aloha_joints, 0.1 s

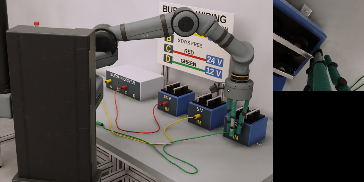R joints 32 51 68 58 -18 64 -51, 248 -569 59, 0 0 -100, -76 -65 0, 29. Torso joints 857. Base. Camera -1165 -373 714, 93 12 -35, 13 -99 3
[0.561, 0.895, 1.185, 1.004, -0.309, 1.119, -0.887, 0.23, 0.857, 0.000, 0.000, 0.000]

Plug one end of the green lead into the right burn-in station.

[0.560, 0.895, 1.183, 1.005, -0.310, 1.120, -0.888, 0.23, 0.857, 0.000, 0.000, 0.001]
